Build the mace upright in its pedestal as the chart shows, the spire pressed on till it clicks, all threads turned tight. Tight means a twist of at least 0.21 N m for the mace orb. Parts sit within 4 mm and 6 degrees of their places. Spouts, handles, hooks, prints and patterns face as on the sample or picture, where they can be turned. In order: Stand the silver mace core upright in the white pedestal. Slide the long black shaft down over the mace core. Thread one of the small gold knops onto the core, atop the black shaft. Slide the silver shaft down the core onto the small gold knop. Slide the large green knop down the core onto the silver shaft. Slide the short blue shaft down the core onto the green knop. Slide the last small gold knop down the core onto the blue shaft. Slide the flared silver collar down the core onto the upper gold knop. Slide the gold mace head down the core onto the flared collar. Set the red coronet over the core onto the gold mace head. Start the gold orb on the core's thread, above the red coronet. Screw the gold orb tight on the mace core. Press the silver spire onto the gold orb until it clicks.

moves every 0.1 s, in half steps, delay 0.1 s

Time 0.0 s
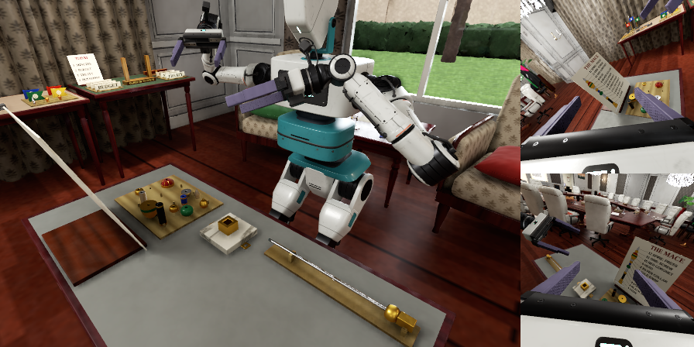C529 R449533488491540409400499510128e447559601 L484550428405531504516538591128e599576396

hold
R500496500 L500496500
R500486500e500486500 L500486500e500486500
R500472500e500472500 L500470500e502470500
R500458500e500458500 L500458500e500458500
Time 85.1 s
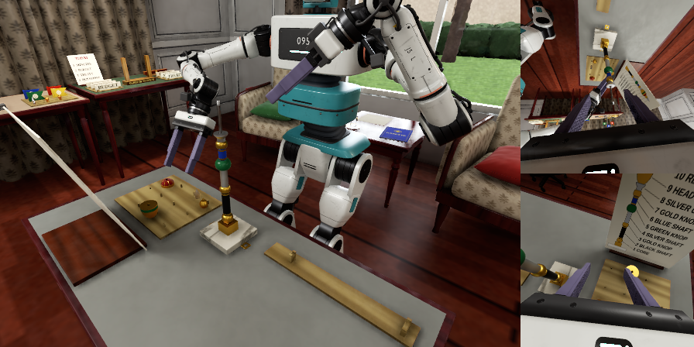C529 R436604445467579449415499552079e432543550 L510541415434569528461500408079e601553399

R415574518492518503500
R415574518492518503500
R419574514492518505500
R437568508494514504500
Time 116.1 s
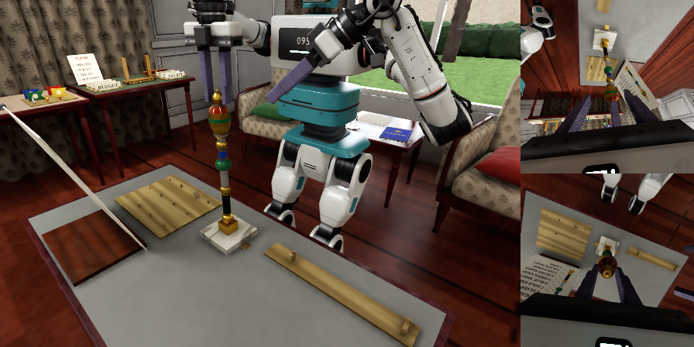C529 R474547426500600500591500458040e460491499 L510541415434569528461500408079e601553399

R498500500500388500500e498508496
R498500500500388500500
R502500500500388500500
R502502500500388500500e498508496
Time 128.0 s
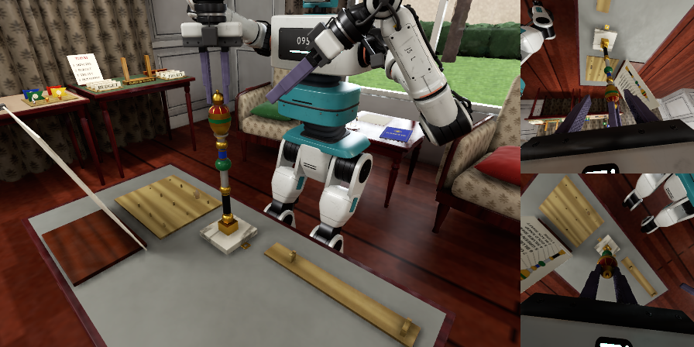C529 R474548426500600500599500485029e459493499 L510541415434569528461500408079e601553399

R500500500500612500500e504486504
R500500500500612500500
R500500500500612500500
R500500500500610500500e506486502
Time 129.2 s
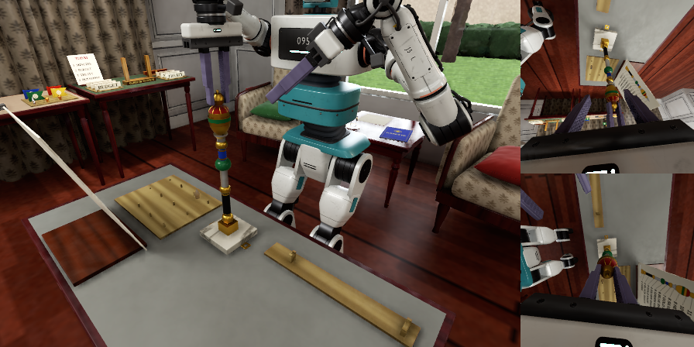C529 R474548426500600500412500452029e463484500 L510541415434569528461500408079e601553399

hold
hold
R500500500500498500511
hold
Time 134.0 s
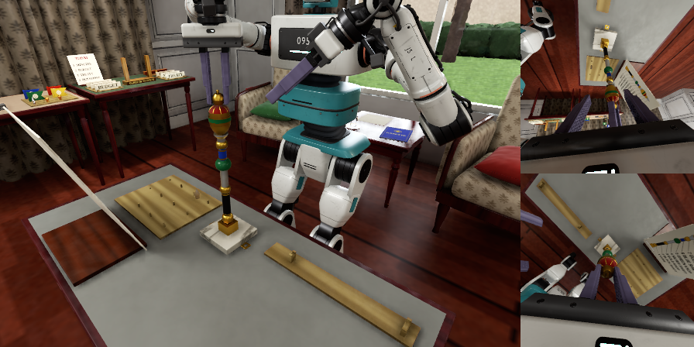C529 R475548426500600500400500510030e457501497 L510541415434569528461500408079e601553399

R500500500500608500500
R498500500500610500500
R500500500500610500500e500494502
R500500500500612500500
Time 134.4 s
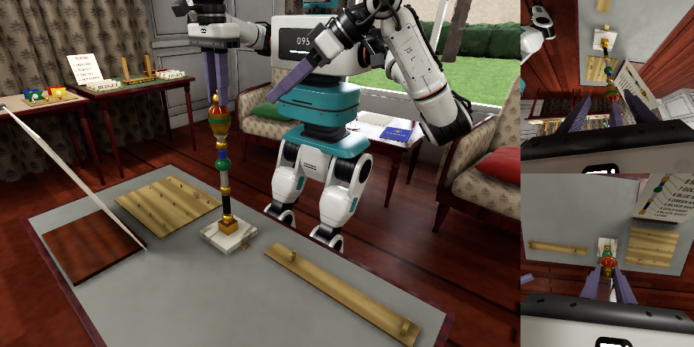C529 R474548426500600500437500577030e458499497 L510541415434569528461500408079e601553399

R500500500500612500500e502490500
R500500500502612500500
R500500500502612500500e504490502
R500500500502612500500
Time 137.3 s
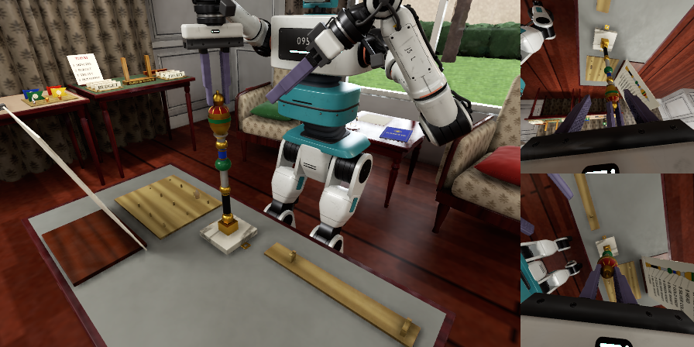C529 R474548426500600500408500461030e463484501 L510541415434569528461500408079e601553399

hold
hold
hold
hold
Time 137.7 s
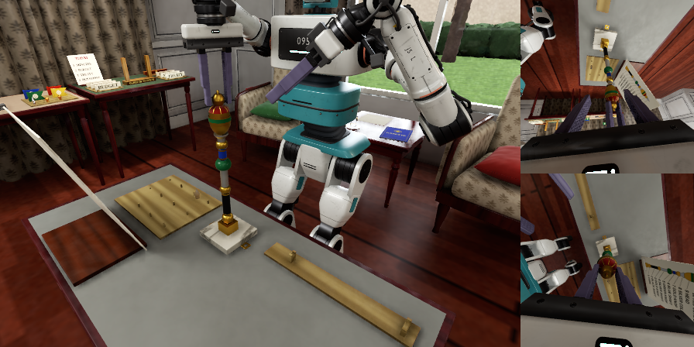C529 R474548426500600500408500461040e463484501 L510541415434569528461500408079e601553399

R500500500500494500500
R500500500500454500500
R500500500500412500500
R500500500500392500500e492514497
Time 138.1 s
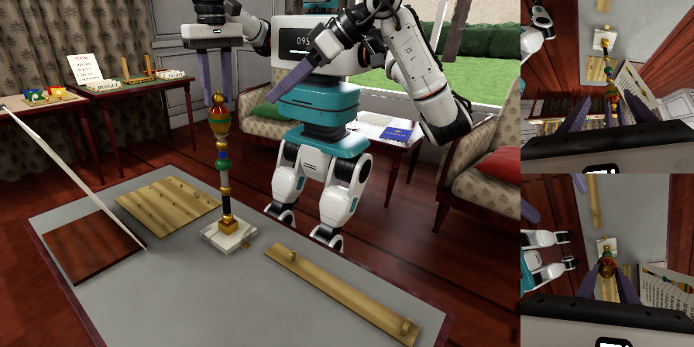C529 R474548426500600500420500440040e463485500 L510541415434569528461500408079e601553399

R500500500500390500500
R500500500500388500500
R500502500500388500500e494512496
R500500500500388500500
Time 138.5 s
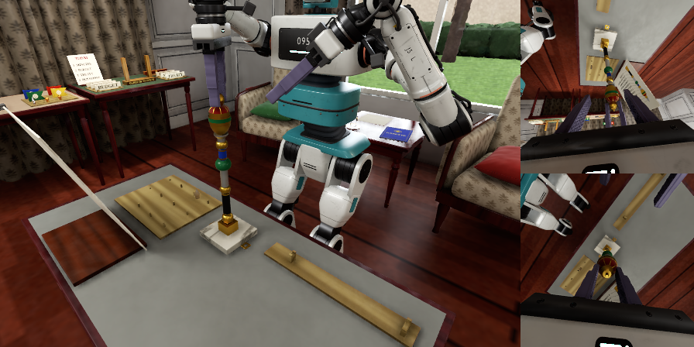C529 R474548426500600500490500400040e461489500 L510541415434569528461500408079e601553399

R500500500500388500500
R500500500500390500500e496512496
R500500500500390500500
R500500502500388500500
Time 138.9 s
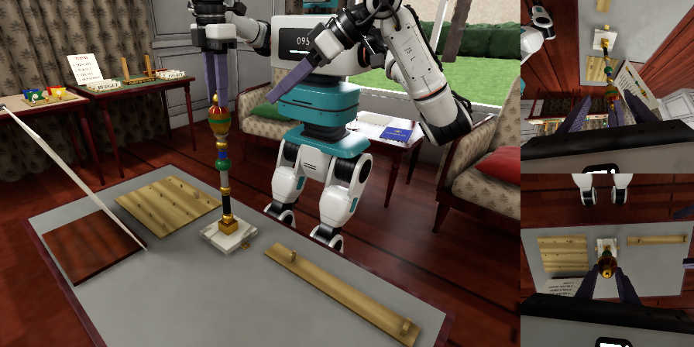C529 R474548426500600500567500426040e460491499 L510541415434569528461500408079e601553399

R500500500500388500500e496512496
R500500500500388500500
R500502500500388500500e500506496
R500500500500390500500
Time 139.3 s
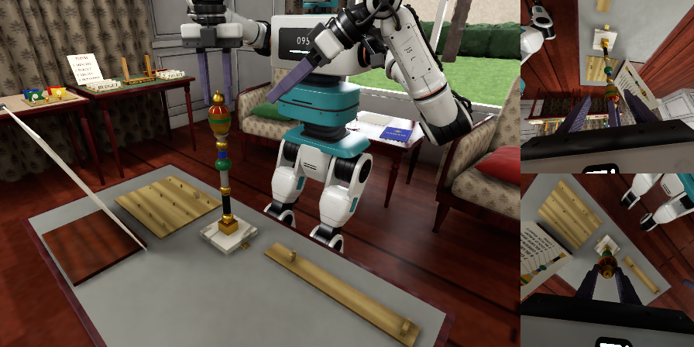C529 R475548426500600500600500500040e459494498 L510541415434569528461500408079e601553399

R500498500500390500500
R500500500500388500500e498508498
R500502500500388500500
R500500500498388500500
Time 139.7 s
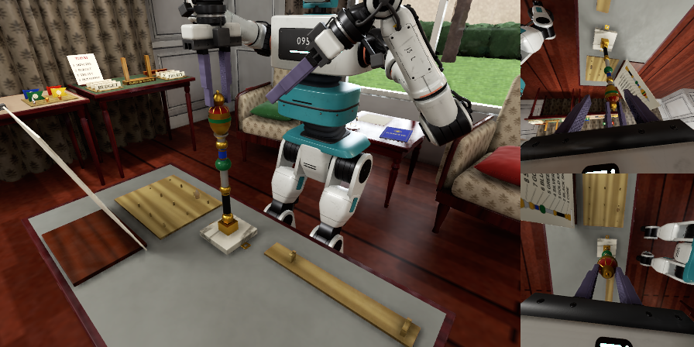C529 R474548426500600500567500574040e458496498 L510541415434569528461500408079e601553399

R502500500500388500500e498508500
R500500500500388500500
R500500500500390500500
R498500500500390500500e498506500
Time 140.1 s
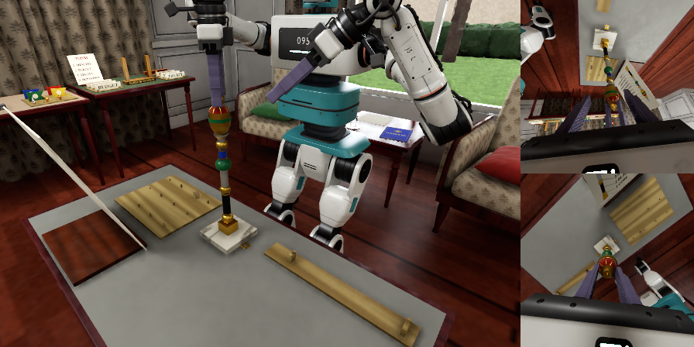C529 R475548426500600500490500599040e458498497 L510541415434569528461500408079e601553399

R500500500500388500500
R500500500500388500500
R500502500500388498500e500502500
R500500500500388498500
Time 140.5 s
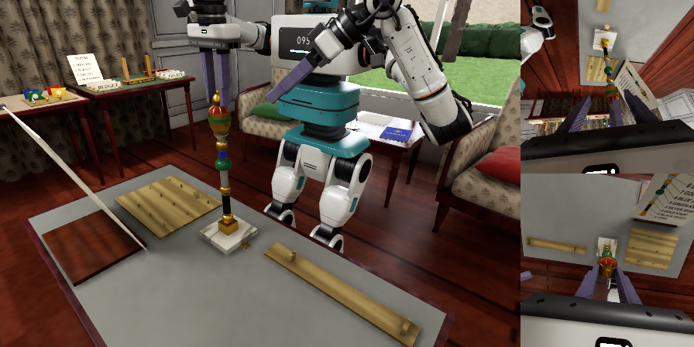C529 R474548426500600501419499559040e458500497 L510541415434569528461500408079e602553399

R500498500498396500500
R502500500498436500500
R500500500500478500500
hold
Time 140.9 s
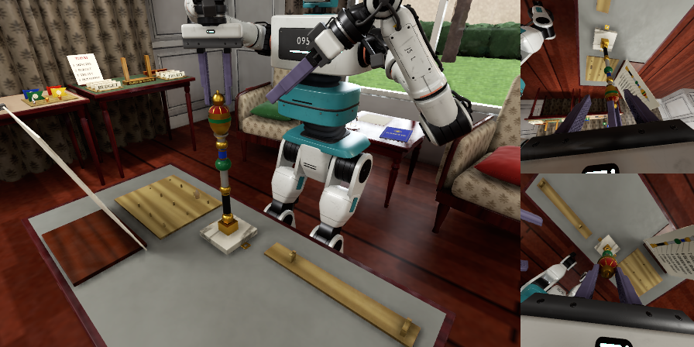C529 R475548426500600500400500505040e457501497 L510541415434569528461500408079e601553399

R500500498500500500500
hold
R500500500500500500461
hold
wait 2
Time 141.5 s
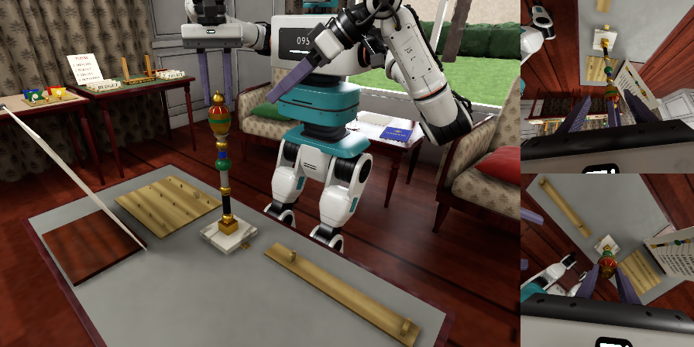C529 R475548426500600500400500503040e458501496 L510541415434569528461500408079e601553399

hold
hold
R500500500500508500500
R500500500500542500500
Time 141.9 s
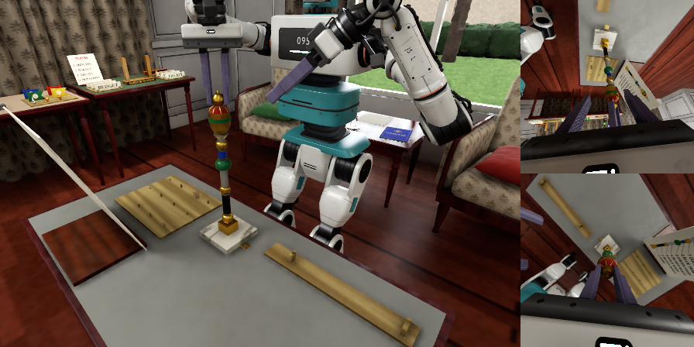C529 R475548426500600500400500504029e458501496 L510541415434569528461500408079e601553399

R500500500500580500500e500492504
R500500500500598500500
R500500500500600500500
R500500500500602500500
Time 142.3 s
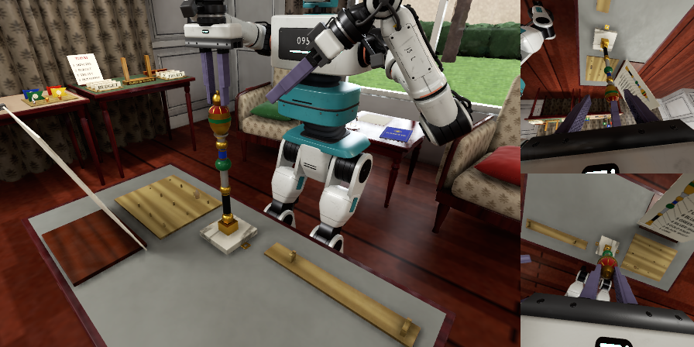C529 R475548426500600500419500558029e458500497 L510541415434569528461500408079e601553399

R500500500500602500500e502490502
R500500500500602500500
R500500500502602500500
R500500500502602500500e504492500
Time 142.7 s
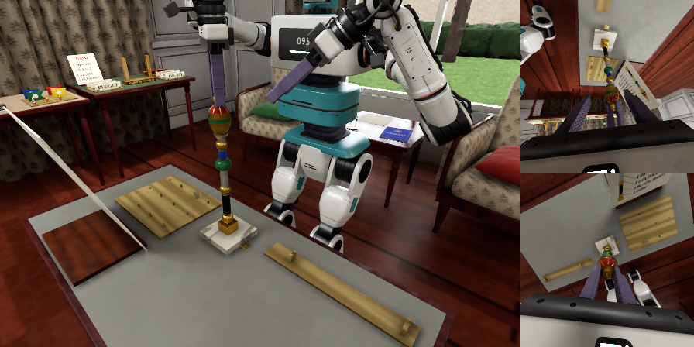C529 R474548426500600500481500598029e458499497 L510541415434569528461500408079e601553399

R500500500502602500500
R500500502502602500500
R500500502502602500500e502490502
R500500500502602500500
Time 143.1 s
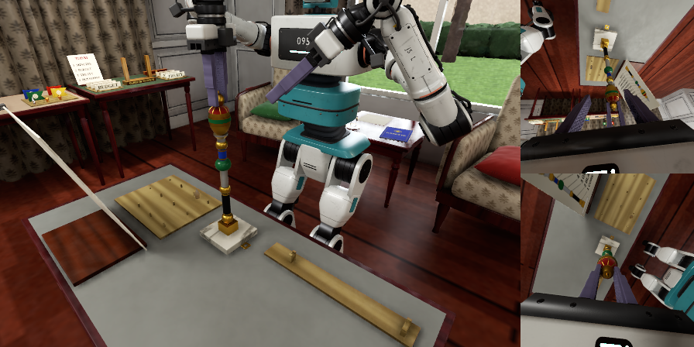C529 R474548426500600500554500584029e458497498 L510541415434569528461500408079e601553399

R500500500502602500500
R502500500502604500500e506490500
R500500500502604500500
R500500500502604500500
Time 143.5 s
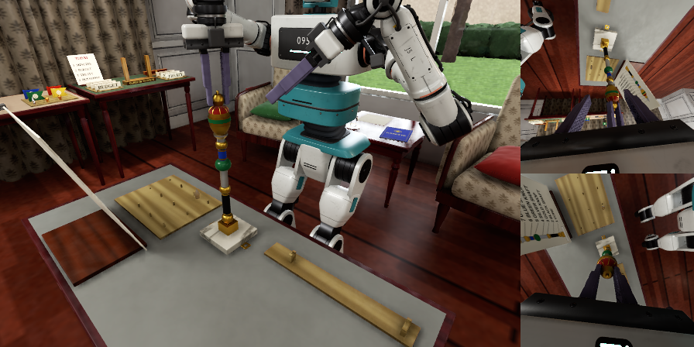C529 R474548426500600500597500524029e458495498 L510541415434569528461500408079e602553399

R500500500500596500500e504490502
R500500500500562498500
hold
hold
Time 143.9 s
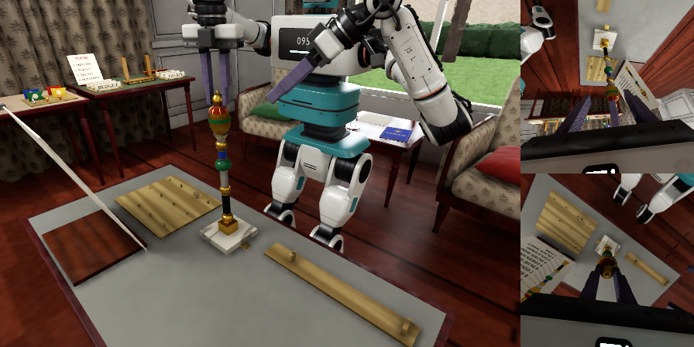C529 R474548426500600500596500471029e459493499 L510541415434569528461500408079e601553399

hold
R500500500500502498523
hold
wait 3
R500502500500502500500
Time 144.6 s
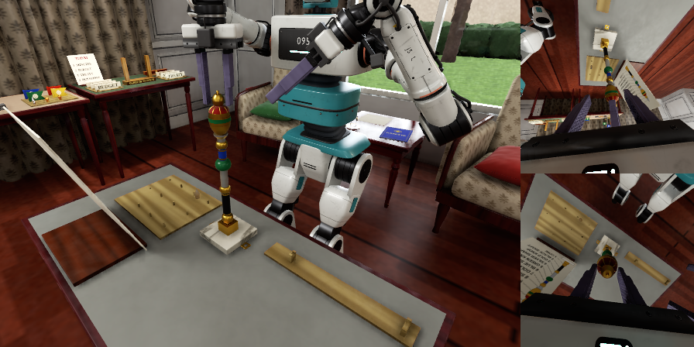C529 R474548426500600500595500470052e459493499 L510541415434569528461500408079e601553399

R500500500500476500500
R500500500500432500500
R500500500500400500500e498506498
R500500500500390500500
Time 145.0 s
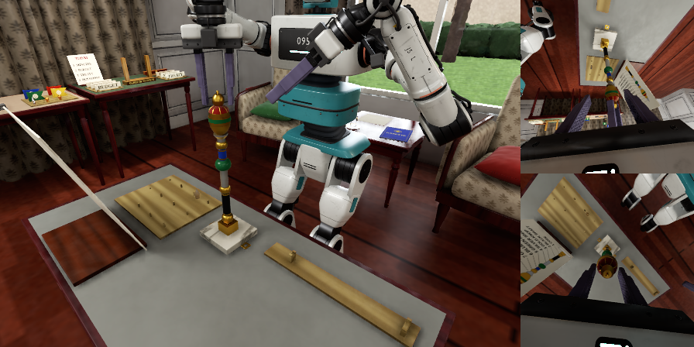C529 R474549426500600500600500502052e459495498 L510541415434569528461500408079e601553399

R500500500500390500500
R502500500500390500500e498508498
R500500500500390500500
R500500500500388500500
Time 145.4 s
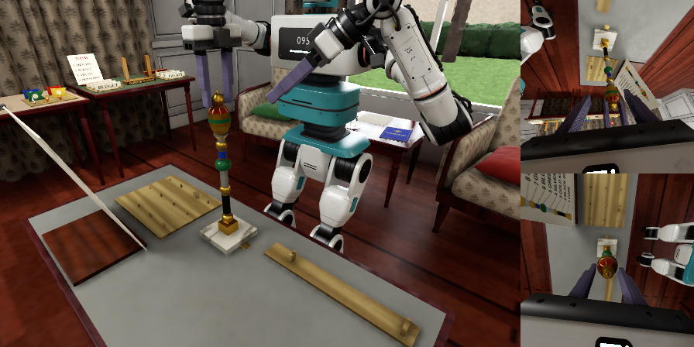C529 R474549426500600500566500575052e458496498 L510541415434569528461500408079e602553399

R500490500498410502500e500498500
R500470500498450504500
R489454511495474508500
R478448533495476512500
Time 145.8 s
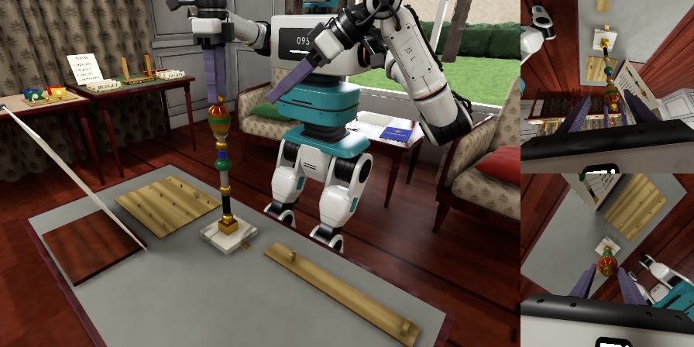C529 R474544426498600499517501598052e459496498 L510541415434569528461500408079e601553399

R460462557493472516500
R448484579493472516500e436486586
R446512588493472516500
R448538585493468516500
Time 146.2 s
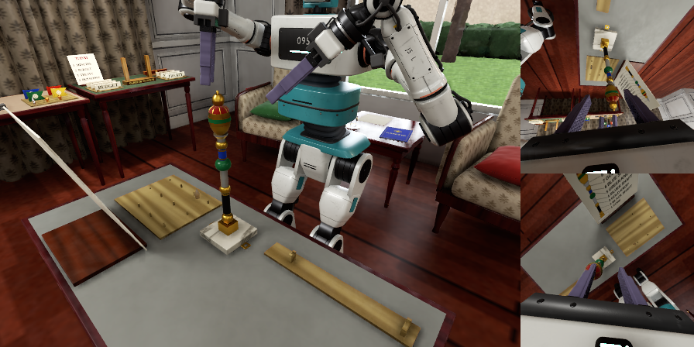C529 R465538440487599492496508600052e449491510 L510541415434569528461500408079e601553399

R455562569495468516500
R466582552495470516500
R475596538495470514500
R478602535495470514500e472548556
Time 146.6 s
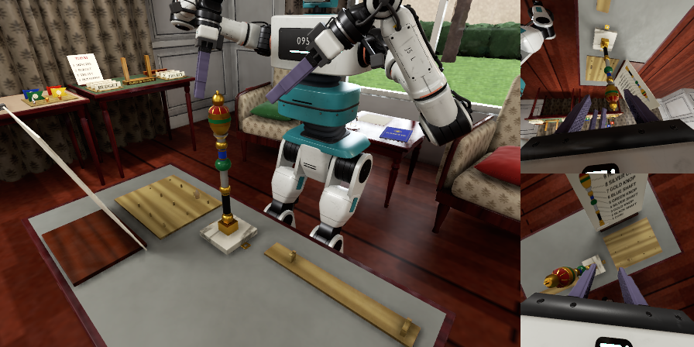C529 R456553454478596482472512595052e437499529 L510541415434569528461500408079e601553399

R478604533495472516500e476546556
R480602533493472516500e480550559
R480600533493472514500e484552561
R480600531493472514500
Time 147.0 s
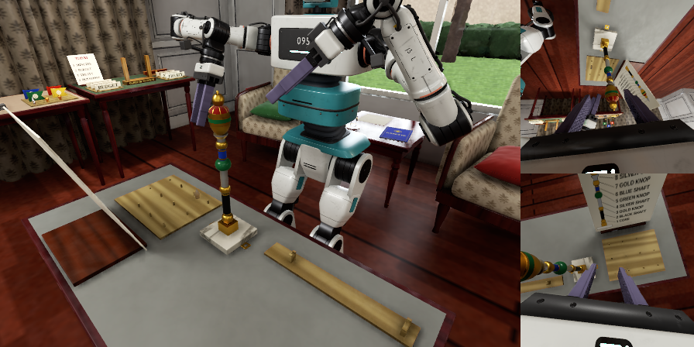C529 R452573460473593473453511588052e431510542 L510541415434569528461500408079e601553399

R480600531493472514500
R480600533493472516500
R480600533493472516500
R482600531493470516500
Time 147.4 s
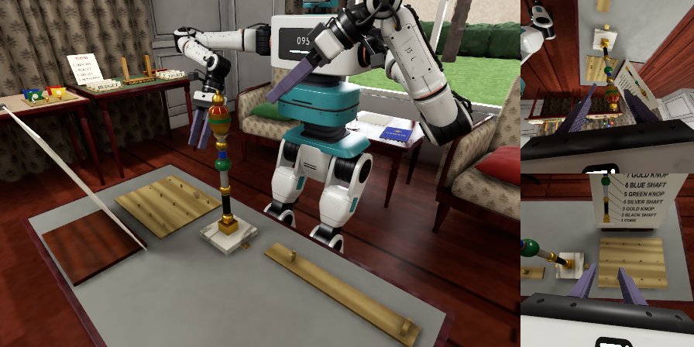C529 R447597468470587461432509573052e430522555 L510541415434569528461500408079e601553399

R480600531493470516500
R480600531493472514500
R480598531493474514500
R480598527493474514500
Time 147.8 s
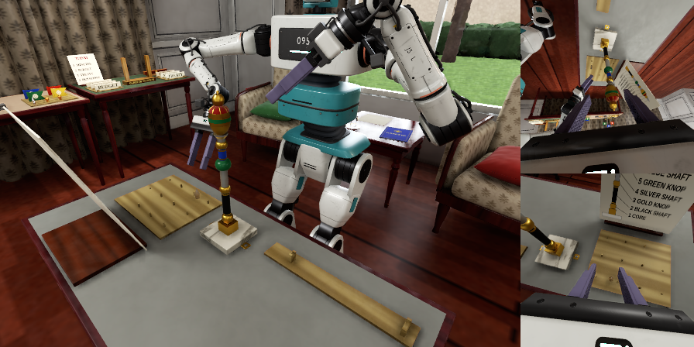C529 R443620474471582451417504556052e432532567 L510541415434569528461500408079e601553399

R485586519495478512500e509530513
R491566507497488508500e503524492
R496540498498496502500
R496516498
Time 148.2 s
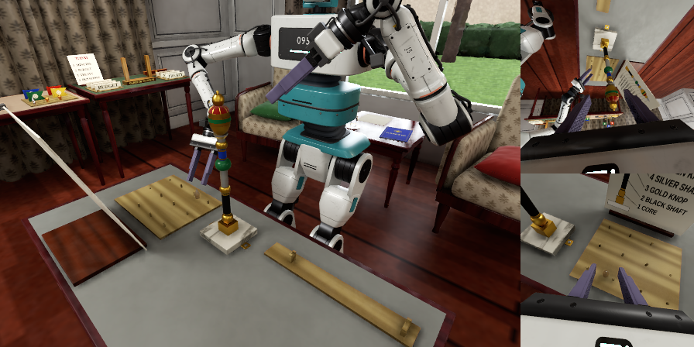C529 R441636478472578444411500545052e434539570 L510541415434569528461500408079e601553399

R498500498500500500500
hold
hold
hold
R498510498
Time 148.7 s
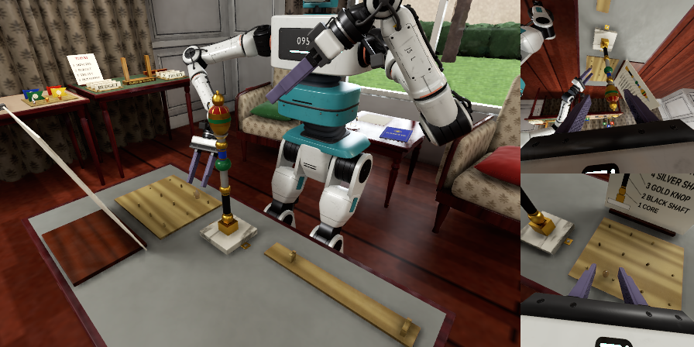C529 R441637477472578444411500545052e434540570 L510541415434569528461500408079e601553399

R496522494
R497532492
R497536492
R497532492
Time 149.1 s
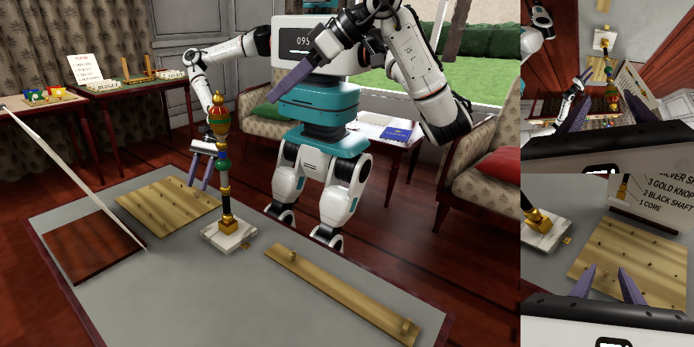C529 R440640477472578444411500545052e434542567 L510541415434569528461500408079e601553399

R496524494
R498512498
R500504500
hold
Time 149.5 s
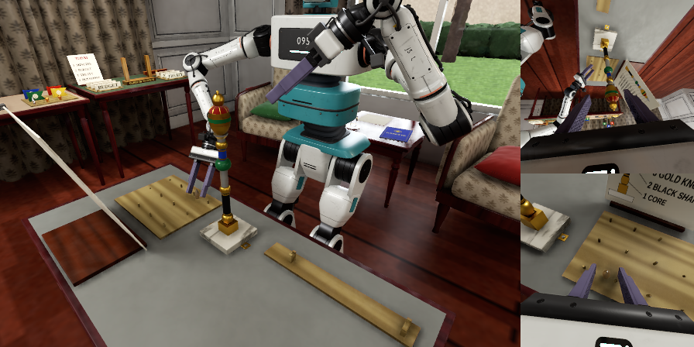C529 R439647475472578444411500545052e434546565 L510541415434569528461500408079e601553399

hold
R500500500500500500460
R500500500500500500460
R500500500500500500460
hold
R500500500500500500467
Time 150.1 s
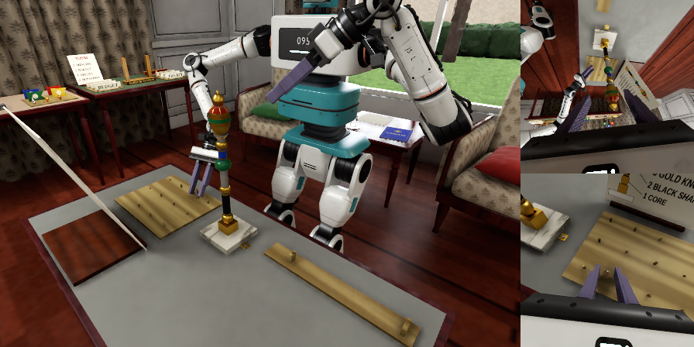C529 R439647475472578444411500545022e434546565 L510541415434569528461500408079e601553399

hold
hold
hold
hold
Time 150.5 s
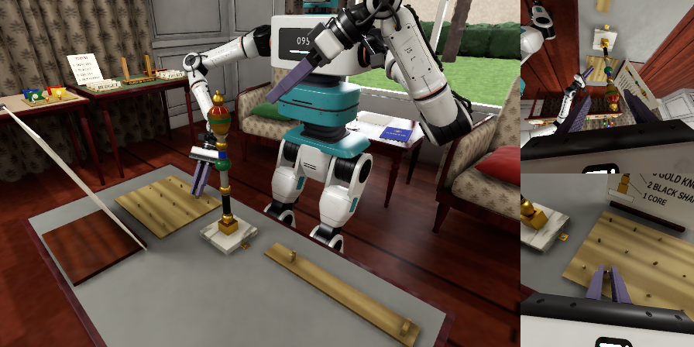C529 R439647475472578444411500545017e434546565 L510541415434569528461500408079e601553399

hold
R500488500
R500470500
R502444498
R505418492
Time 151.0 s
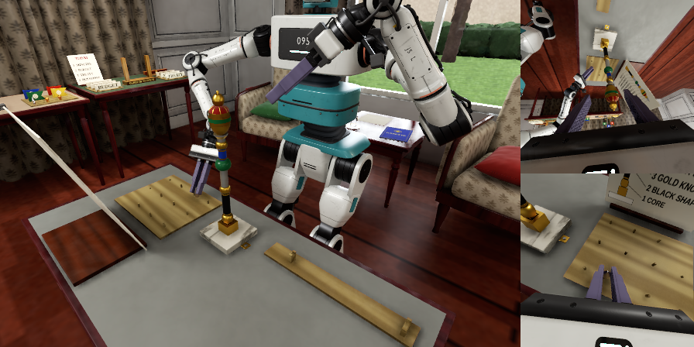C529 R439644475472578444411500545017e434544566 L510541415434569528461500408079e601553399

R509402485500498500500
R516398475500494500500
R520400469500494500500
R524400466500494500500
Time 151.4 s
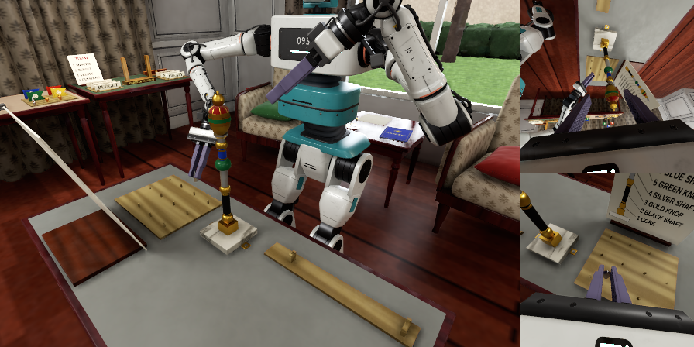C529 R441624472473578444410500543017e432534569 L510541415434569528461500408079e601553399

R525402464500494500500
R525402462500494500500e492452477
R525402462500494500500e494448472 Le500500500
R525402462500494500500
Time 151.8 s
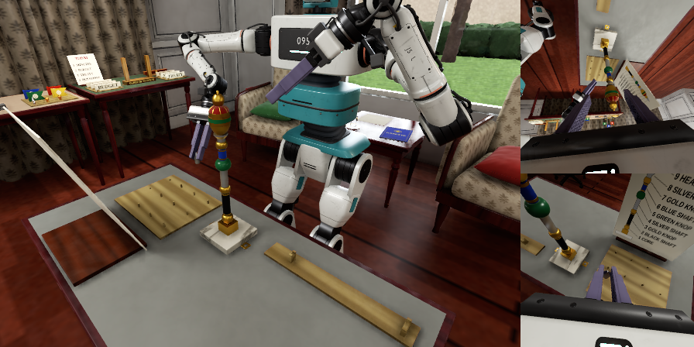C529 R447602464476578443408500539017e431524566 L510541415434569528461500408079e601553399

R525402464500494500500
R525402464500494500500
R527400462500494500500
R525400462498494500500
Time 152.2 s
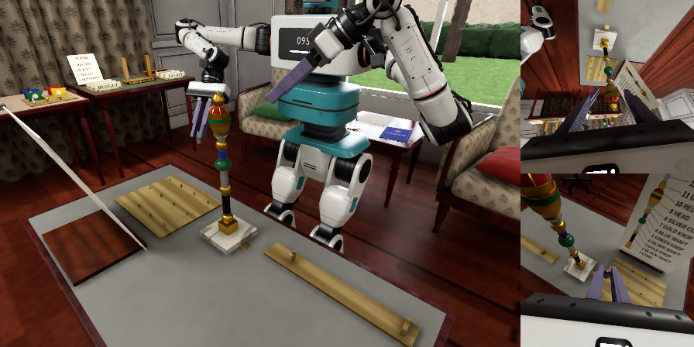C529 R452581456478578442406500535017e430513560 L510541415434569528461500408079e601553399

R525402464498494500500
R525402464500494500500e512444467
R525402462500494500500e516442465
R525402462500494500500
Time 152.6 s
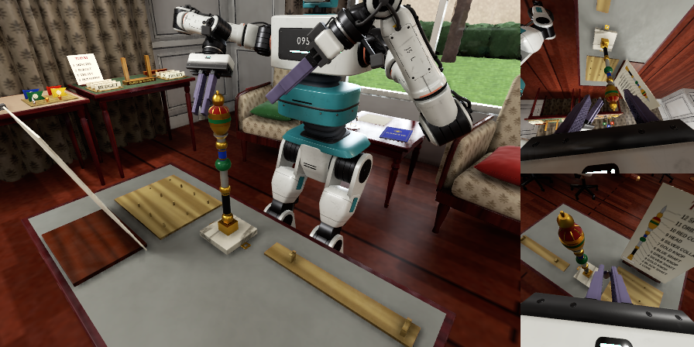C529 R458559448481578440405500530017e432502553 L510541415434569528461500408079e601553399

R527404462
R529406456500496500500
R538426445500494500500
R547458429e529466426
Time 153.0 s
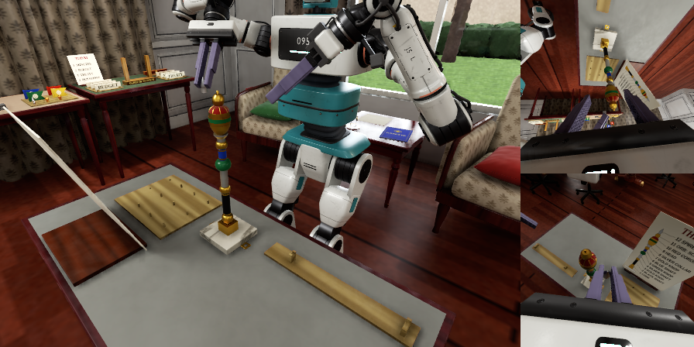C529 R464538440483578440404500527017e436491544 L510541415434569528461500408079e601553399

R547486429498498500500e531474426
R536502444
R520506467
R507504486
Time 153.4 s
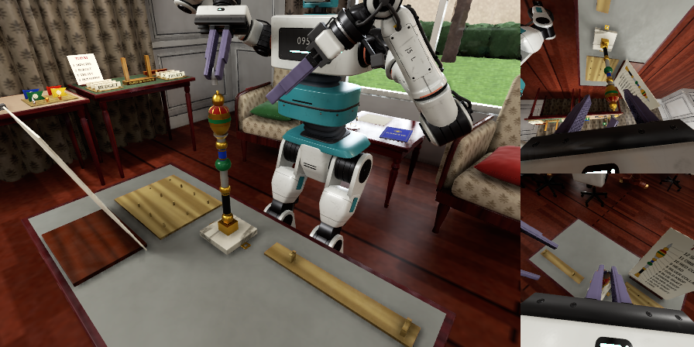C529 R472533427484579440403500525017e443486529 L510541414434569528461500408079e601553399

hold
hold
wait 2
R500508500
R500516500
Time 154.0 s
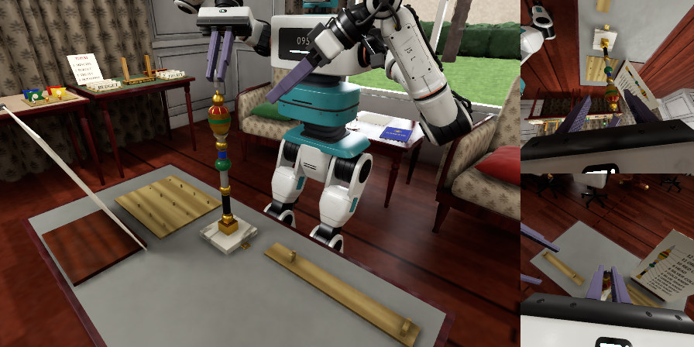C529 R474533424484578440403500525017e443486527 L510541415434569528461500408079e601553399

R500518500
R500518500
R500518500
R500520500
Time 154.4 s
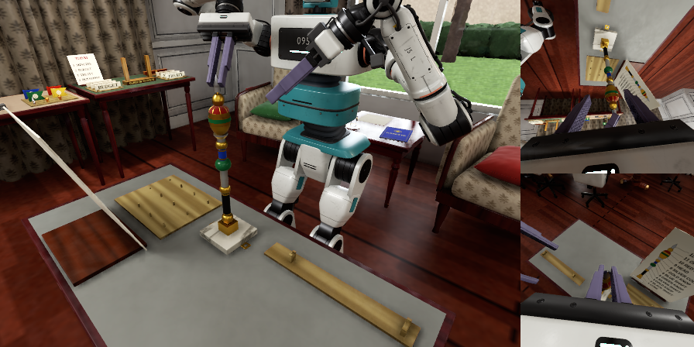C529 R474537424484578440403500525017e442488527 L510541415434569528461500408079e601553399

R500520502
R500528502
hold
hold
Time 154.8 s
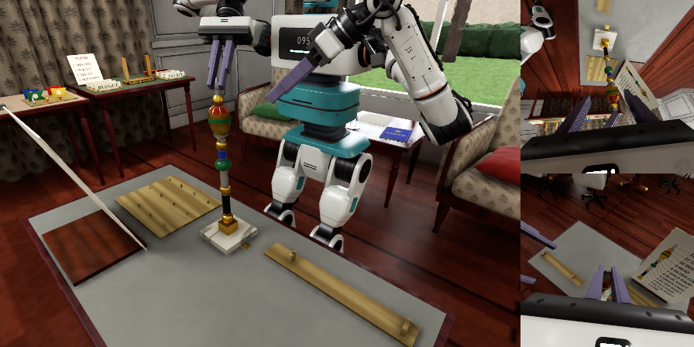C529 R474538424484577438403500525017e442488527 L510541415434569528461500408079e601553399

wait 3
R498518502
R498508502
R500502500
R500500500
